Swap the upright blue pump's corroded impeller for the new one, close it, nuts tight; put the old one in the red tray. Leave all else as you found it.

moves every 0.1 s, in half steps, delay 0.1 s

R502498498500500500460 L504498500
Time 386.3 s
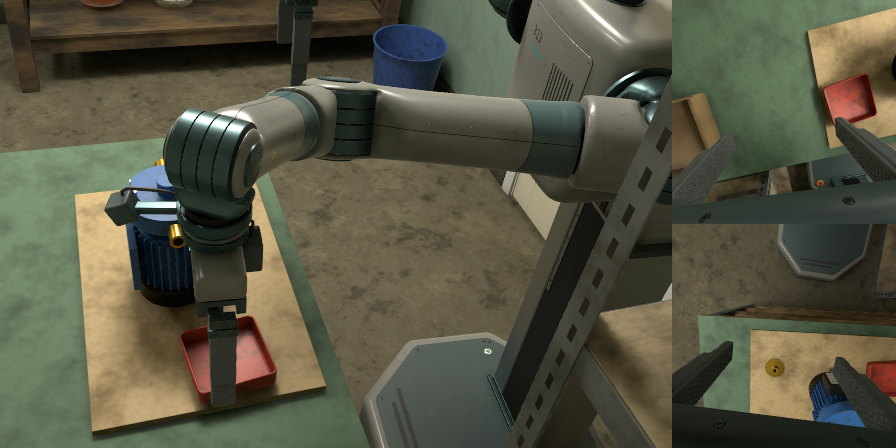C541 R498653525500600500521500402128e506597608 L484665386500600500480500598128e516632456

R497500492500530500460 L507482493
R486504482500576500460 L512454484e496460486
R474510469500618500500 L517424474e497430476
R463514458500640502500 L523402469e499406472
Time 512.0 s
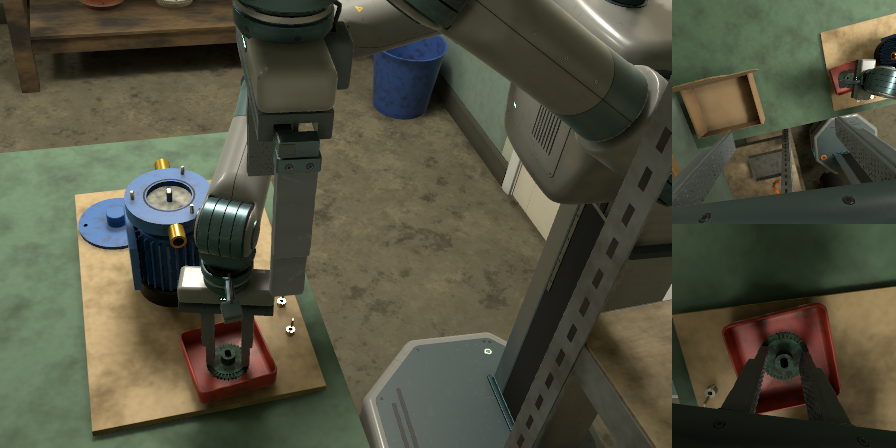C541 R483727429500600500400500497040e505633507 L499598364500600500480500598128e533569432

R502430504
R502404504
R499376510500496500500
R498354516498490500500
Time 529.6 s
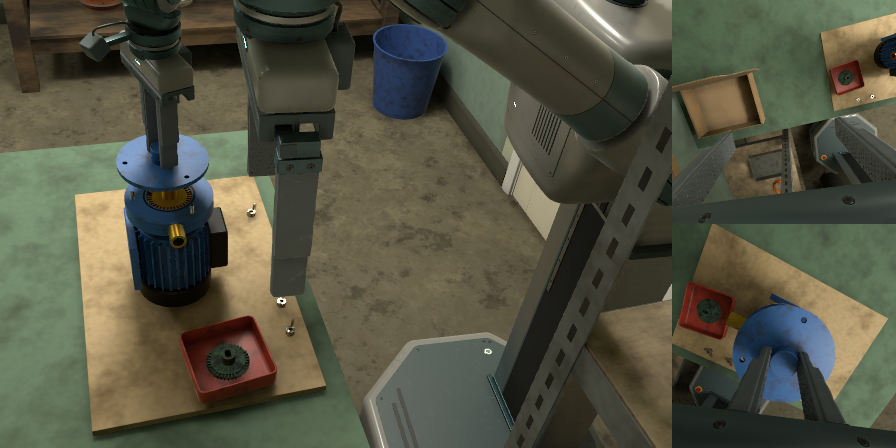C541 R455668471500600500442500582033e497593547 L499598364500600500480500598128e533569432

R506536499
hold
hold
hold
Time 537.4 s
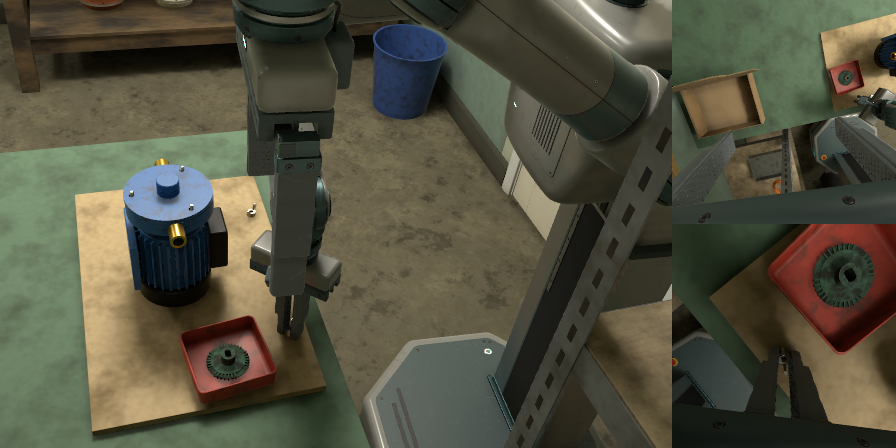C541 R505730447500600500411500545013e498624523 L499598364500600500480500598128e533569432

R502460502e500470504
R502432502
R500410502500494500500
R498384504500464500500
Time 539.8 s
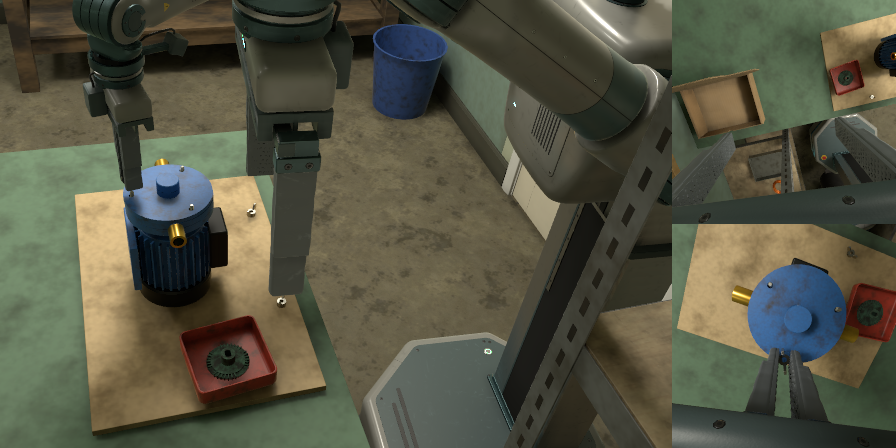C541 R443676467501600500549500413013e495612536 L499598364500600500480500598128e533569433

hold
R504500502
hold
hold
hold
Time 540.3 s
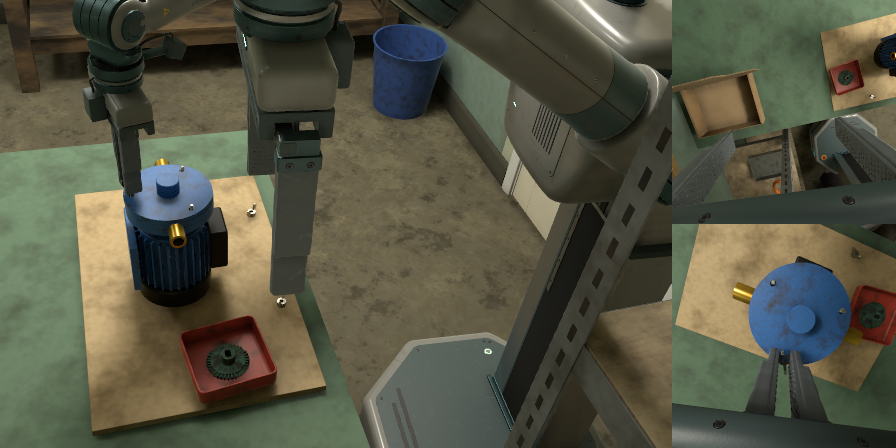C541 R443677467500600500550500414013e495613536 L499598364500600500480500598128e533569432

R504502502
R504504500
R504508500
R502510500
R502512502
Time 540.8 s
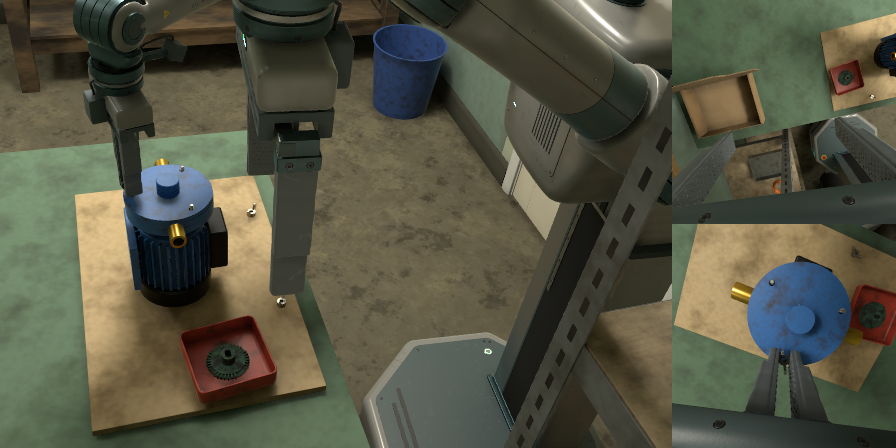C541 R443678467500600500550500414013e495613535 L499598364500600500480500598128e533569432

R502512502
hold
hold
hold
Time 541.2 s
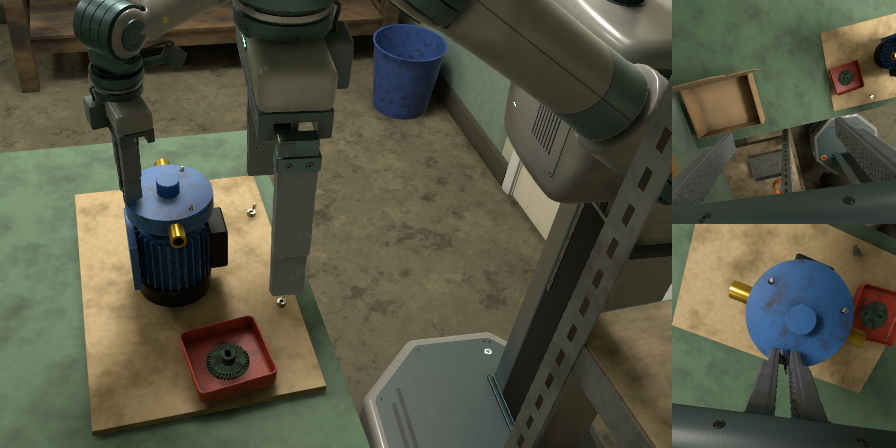C541 R443680467500600500550500414013e494614535 L499598364500600500480500598128e533569432

R504502504500546500500
R504502504500592500500
R504502504500630500500
R504502504500644500500
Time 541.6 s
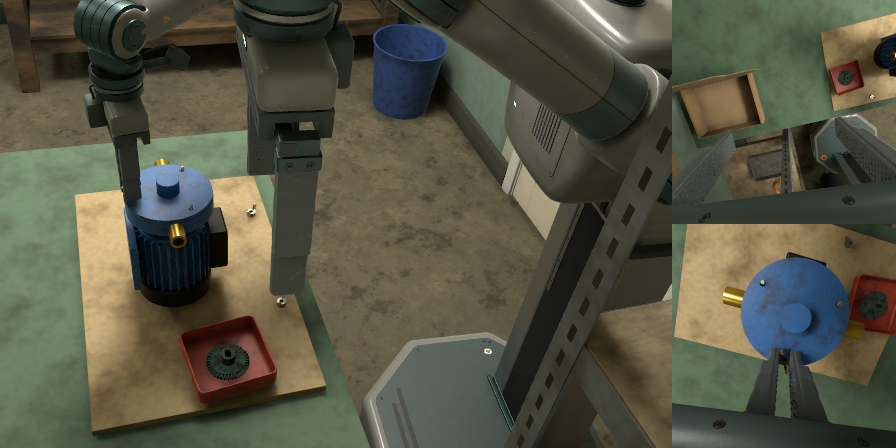C541 R443680467500600500533500406013e494614535 L499598364500600500480500598128e533569432

R504502504500648500500
R504502504500650500500
R504502504500650500500
R504502504500652500500
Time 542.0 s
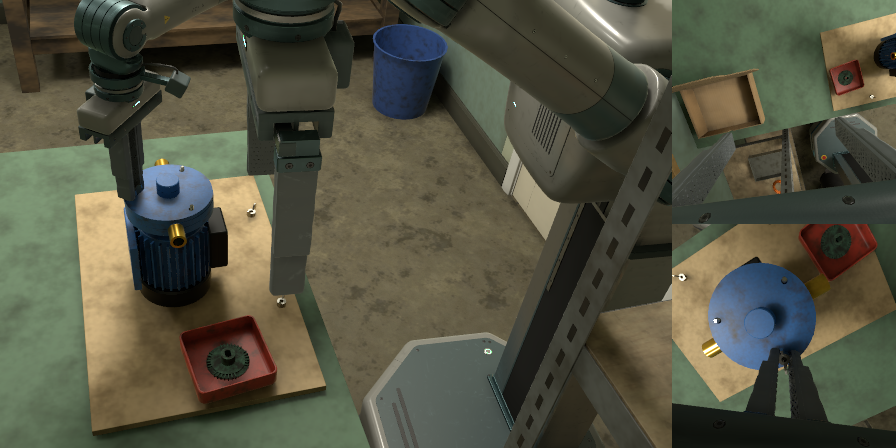C541 R443680467500600500464500407013e494613536 L499598364500600500480500598128e533569432

R504502504500650500500
R504502502500650500500
R504502502500650500500e505494491
R504502502500650500500
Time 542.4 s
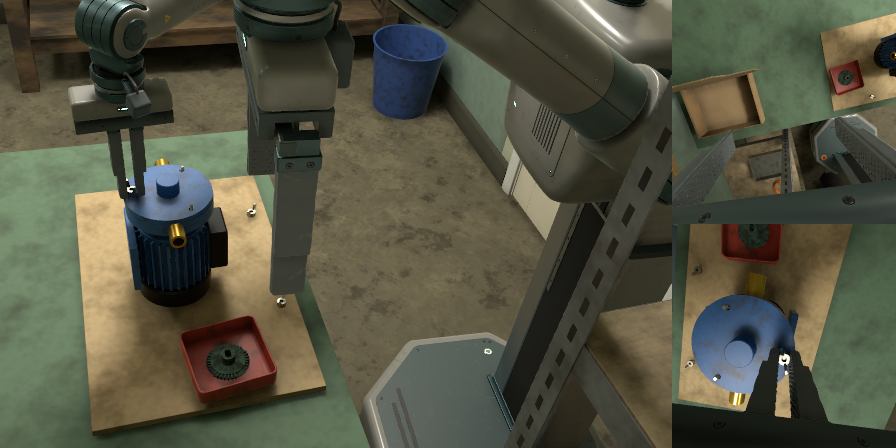C541 R443680467500600500403500474013e495613536 L499598364500600500480500598128e533569432

R504502502500652500500
R504502502500650500500
R504502502500650500500
R504502502500650500500
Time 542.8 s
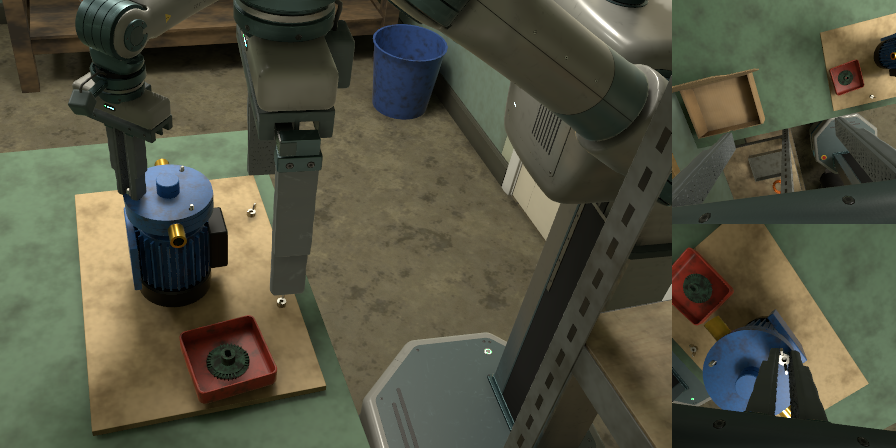C541 R443680467500600500416500554013e495611535 L499598364500600500480500598128e533569432

R504502502500650500500
R504502502500652500500
R504502502500650500500
R502502502500650500500
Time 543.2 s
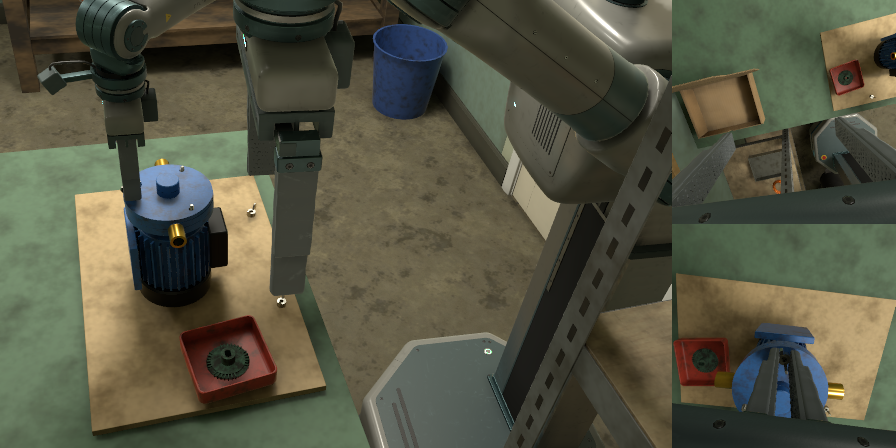C541 R443680467500600500474500596013e495609535 L499598364500600500480500598128e533569432

R502502502500650500500
R502502502500654500500e506492485
R502502502500656500500
R502502502500658500500
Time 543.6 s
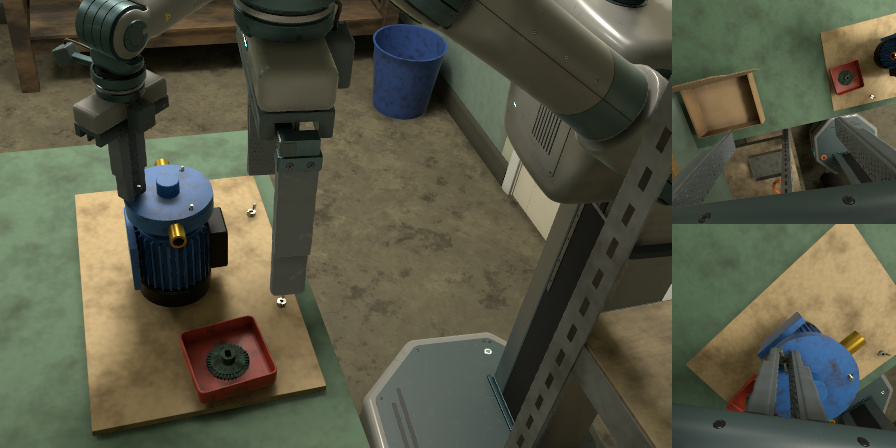C541 R443680467500600500563500578013e496608535 L499598364500600500480500598128e533569432

R502502502500658500500
R502502502500658500500
R502502502500650500500
R502502504500608500500
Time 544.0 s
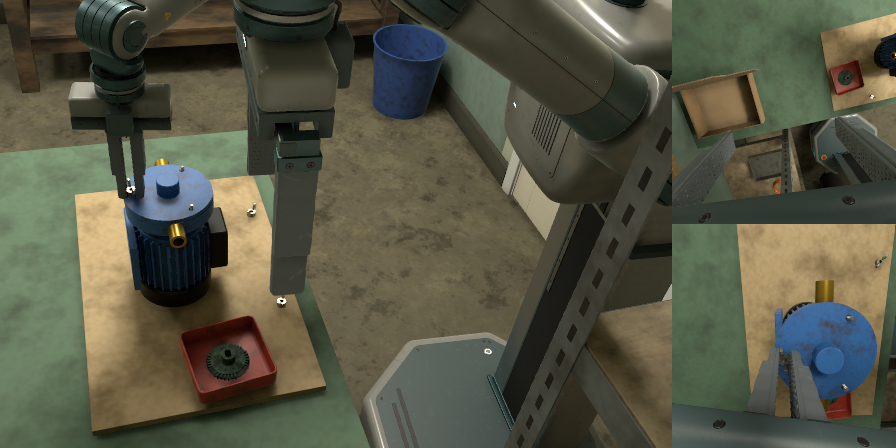C541 R443680467500600500600500502013e497605534 L499598364500600500480500598128e533569432

R502502504500562500527
hold
hold
hold
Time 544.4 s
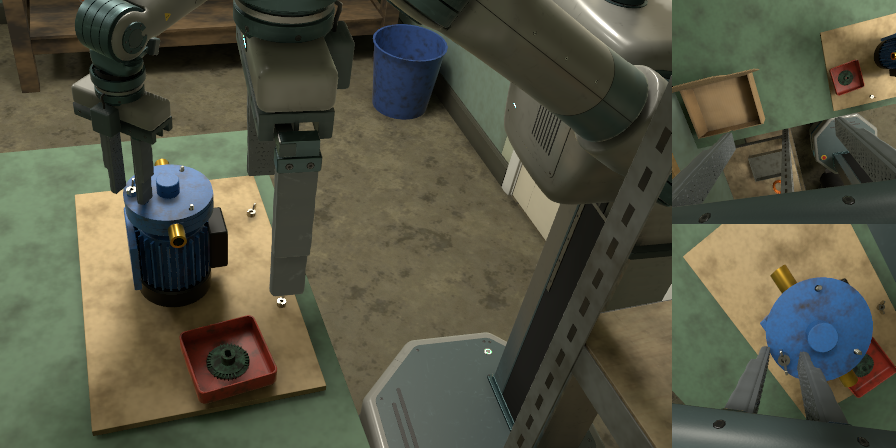C541 R443681467500600500590500456040e497604533 L499598364500600500480500598128e533569432

hold
hold
R504498502500454500500
R502498502500408500500
R502498502500370500500
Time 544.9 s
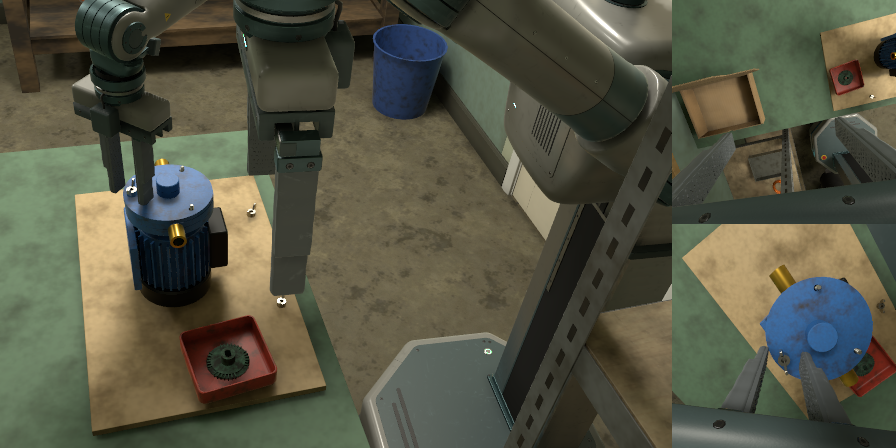C541 R443681467500600500591500459040e497604533 L499598364500600500480500598128e533569432

R502498504500356500500
R502498504500352500500
R502498504500352500500
R502498504500352500500
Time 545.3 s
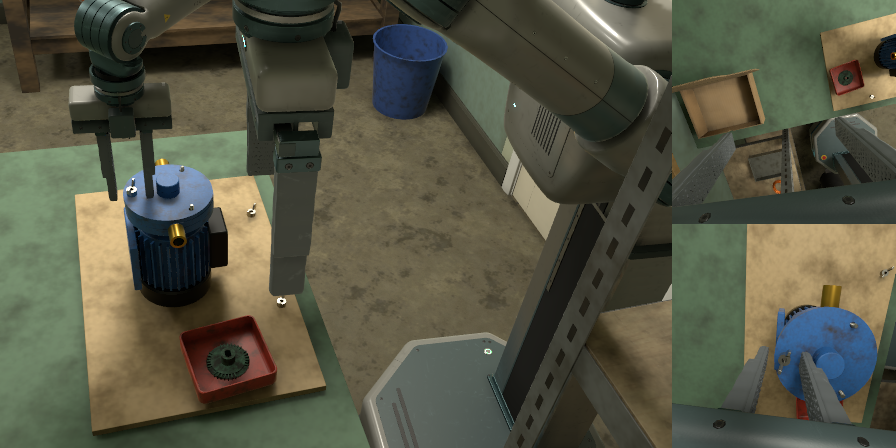C541 R443681467500600500594500533040e496606534 L499598364500600500480500598128e533569432

R504498504500352500500
R502498504500352500500
R502496502498350500500
R502496502500352500500
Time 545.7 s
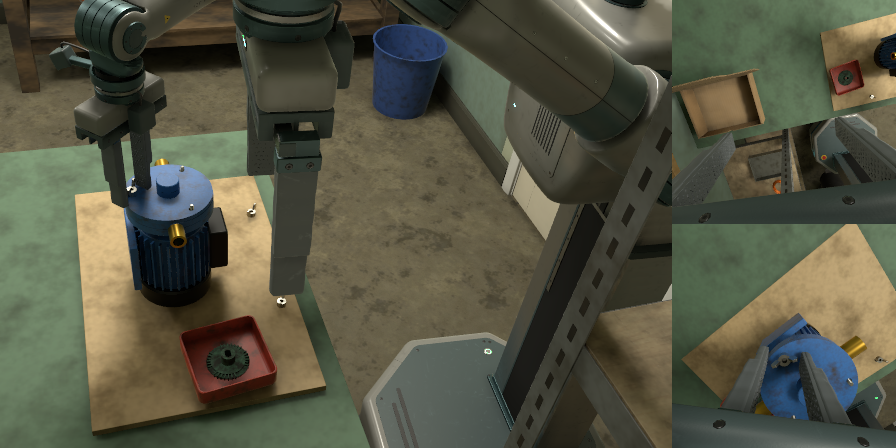C541 R443681467500600500539500592040e496609534 L499598364500600500480500598128e533569432

R504498502500352500500
R504498504500352500500
R502498502498350500500
R502496504498350500500
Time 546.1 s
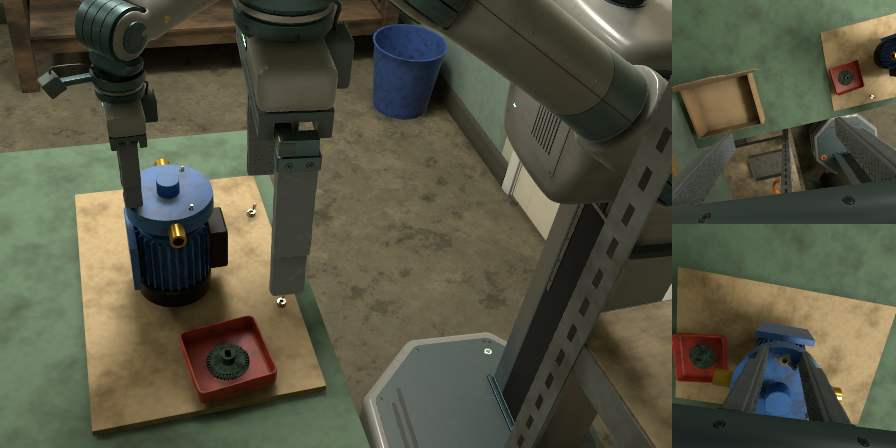C541 R443681467500600500458500591040e495610535 L499598364500600500480500598128e533569432

R502498504500352500500e501508492
R504498504500352500500
R502498502500352500500
R502496502500352500500
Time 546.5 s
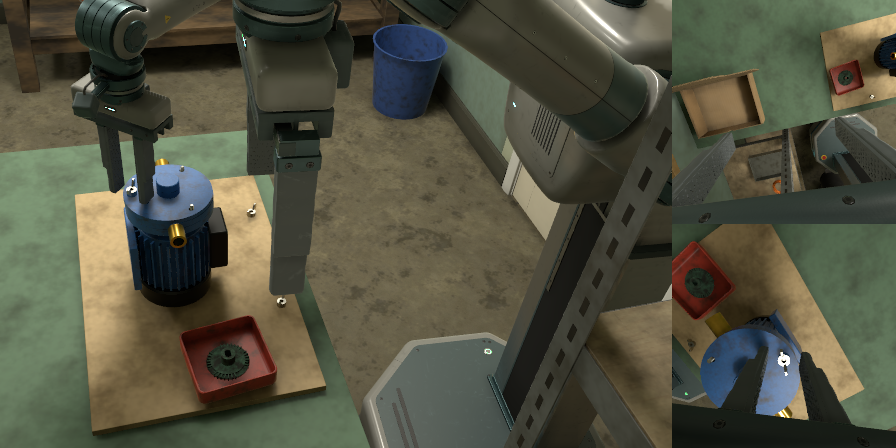C541 R443681467500600500405500530040e495611535 L499598364500600500480500598128e533569432

R502498502500352500500
R502498502500352500500
R504498504500350500500
R502496504500350500500
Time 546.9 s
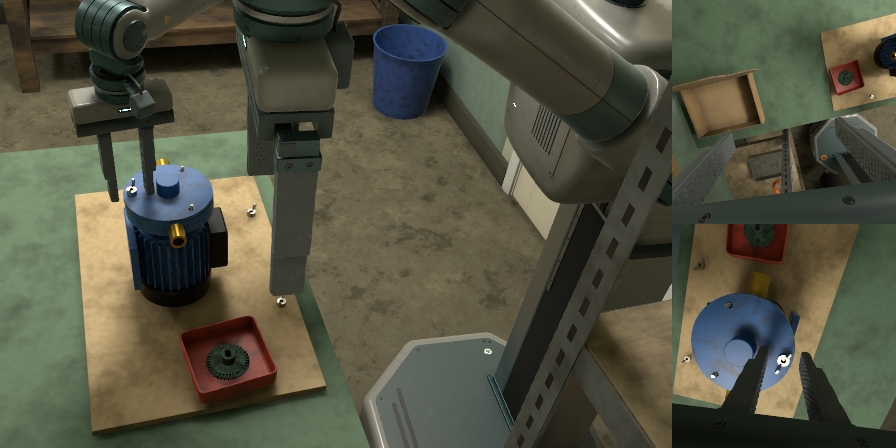C541 R443680467500600500414500449040e495613535 L499598364500600500480500598128e533569432

R504496504500350500500
R502498504500352500500
R502498502500352500500
R502498502500352500500
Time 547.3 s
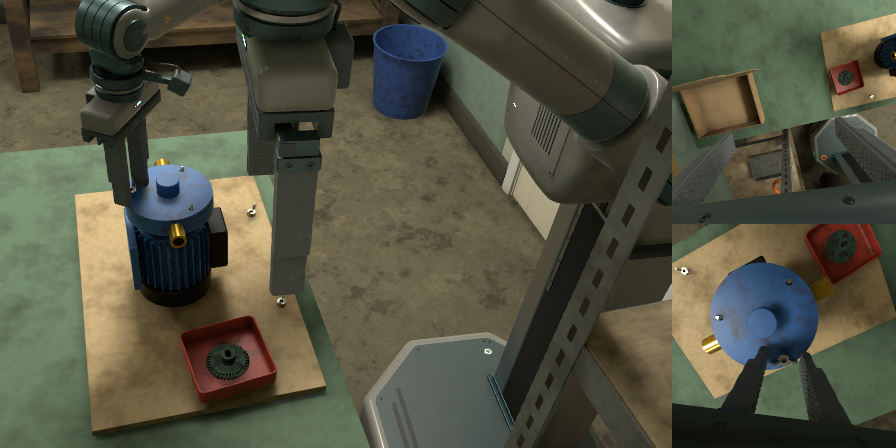C541 R443680467500600500480500402040e494614536 L499598364500600500480500598128e533569432

R504498502500360500500
R504498502500398500500
R502498504500442500460
R502498504
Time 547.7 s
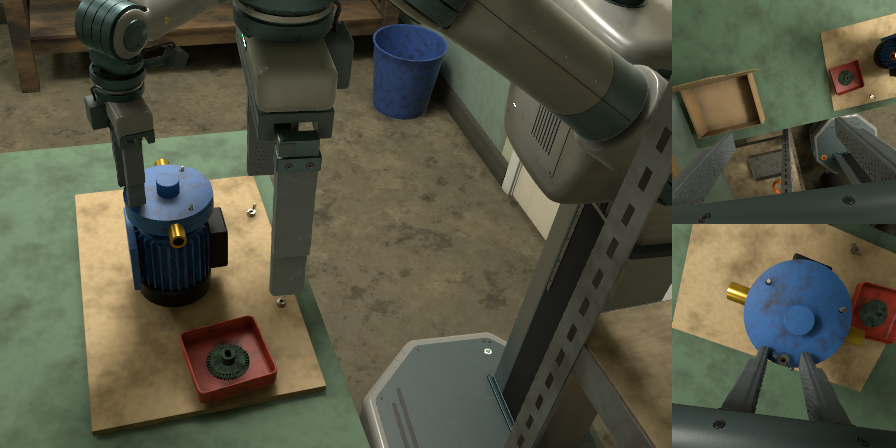C541 R443680467500600500554500416040e494615536 L499598364500600500480500598128e533569432

hold
hold
hold
hold
R504498502500546500500
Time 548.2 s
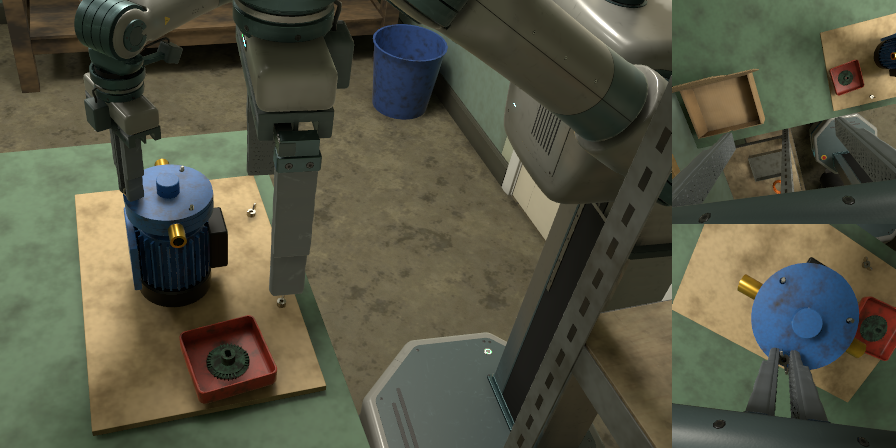C541 R443680467500600500562500422013e494615536 L499598364500600500480500598128e533569432

R504498502500594500500
R504498502500632500500
R504498502500644500500
R504498502500646500500e503496488
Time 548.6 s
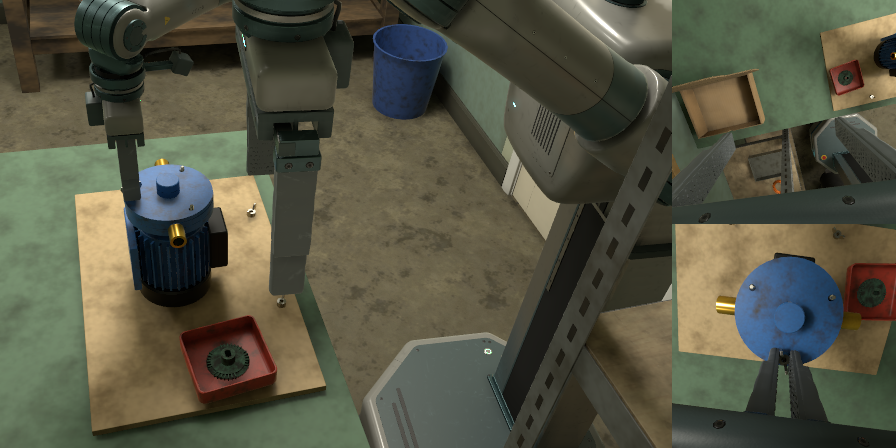C541 R443680467500600500518500402013e494615536 L499598364500600500480500598128e533569432

R504498502500648500500
R504498502500648500500
R504498502500650500500
R504498502500648500500
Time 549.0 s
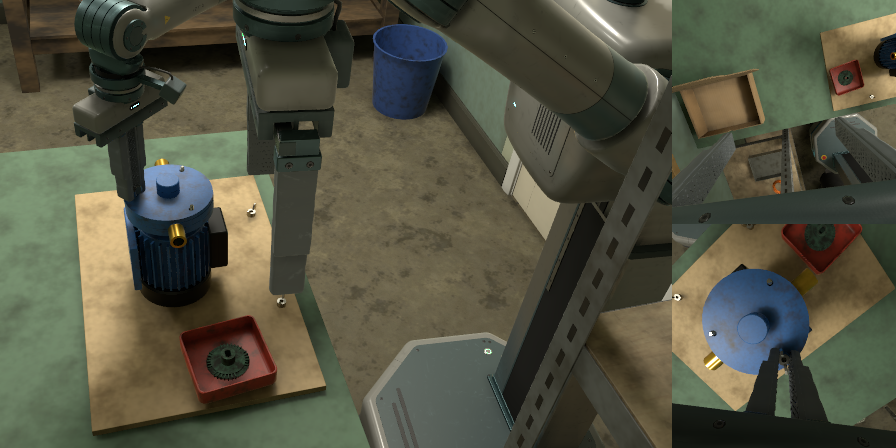C541 R443680467500600500439500420013e494613536 L499598365500600500480500598128e533569432

R504498502500648500500
R504498502500648500500
R502498502500650500500
R502498502500650500500e505494487
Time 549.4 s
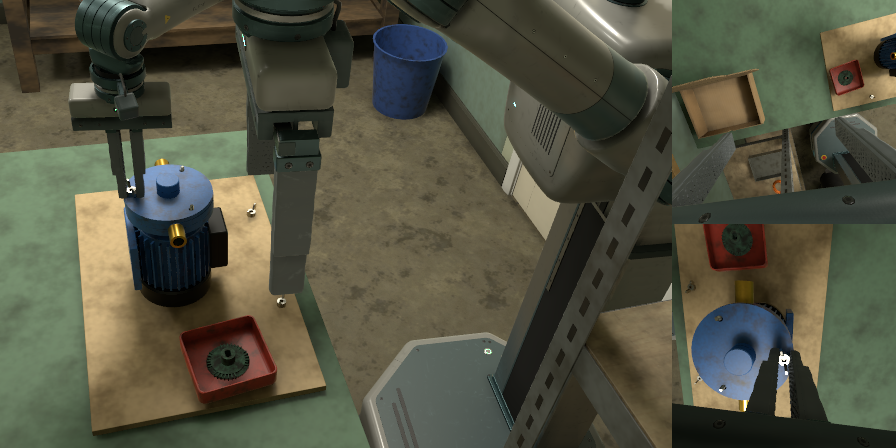C541 R443680467500600500400500491013e495613536 L499598365500600500480500598128e533569432

R502498502500650500500
R502498502500648500500
R502498502500648500500
R502498502500648500500
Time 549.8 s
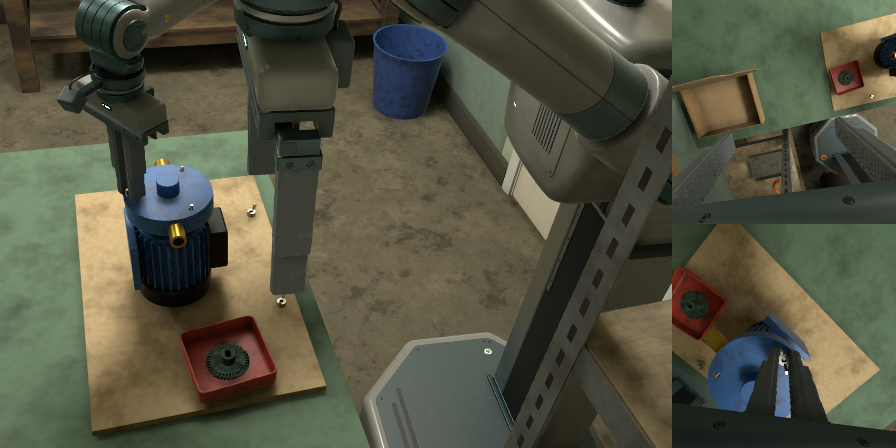C541 R443680467500600500427500568013e495611535 L499598364500600500480500598128e533569432

R502498502500650500500
R502498502500650500500
R502498502500650500500
R502498502500648500500
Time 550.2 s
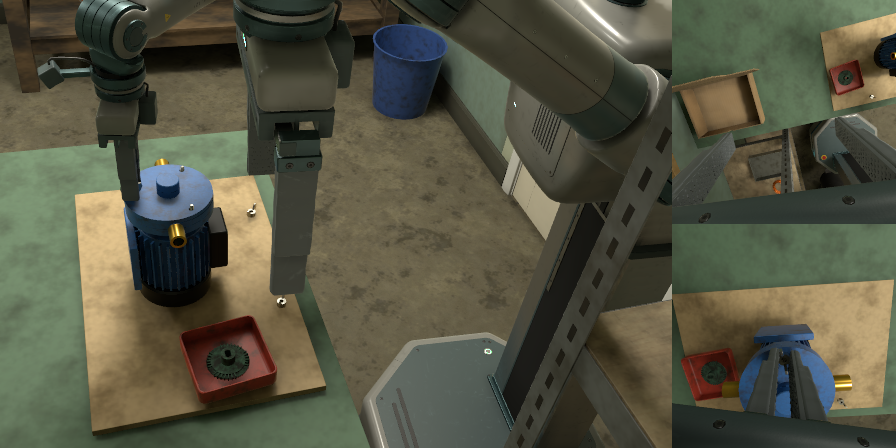C541 R443680467500600500502500600013e495609535 L499598364500600500480500598128e533569432

R502498502500648500500
R502498502500648500500e506490485
R502498502500650500500
R502498502500650500500
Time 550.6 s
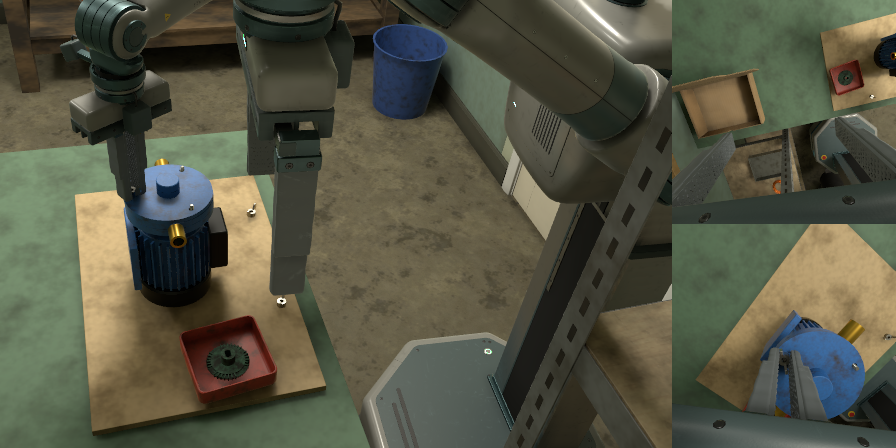C541 R443680467500600500568500573013e496608535 L499598364500600500480500598128e533569432

R502498502500650500500
R502498502500648500500
R502498502500640500500
R502498502500602500500
